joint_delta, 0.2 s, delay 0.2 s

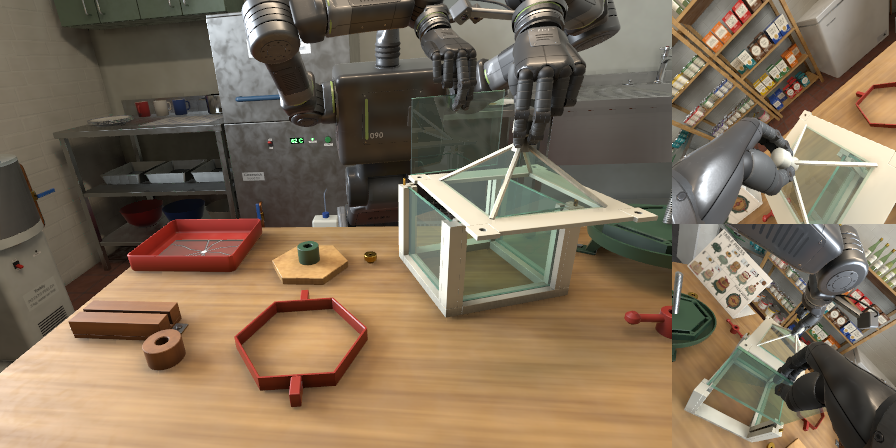R joints 131 11 -81 109 -103 95 -90, 430 65 305, 16 2 -99, 98 13 16, 0, tips 15 42 123, 24 53 125, 6 54 125, -10 43 56, -22 42 51. L joints 129 25 -103 76 92 -62 37, 649 78 284, 6 -2 -100, -95 29 -7, 8, tips 14 -33 123, 23 -58 125, 5 -55 122, -11 -43 56, -22 -42 51. Torso joints 176. Base. Camera 1163 -196 399, -92 3 -39, 6 100 -7

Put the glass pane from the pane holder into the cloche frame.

R490501489525482496526500t509550460i492468479m498473480r500499500l500500500 L502500502498502497498492t501484495i498512496m501506496r500500500l501500500 B500500500
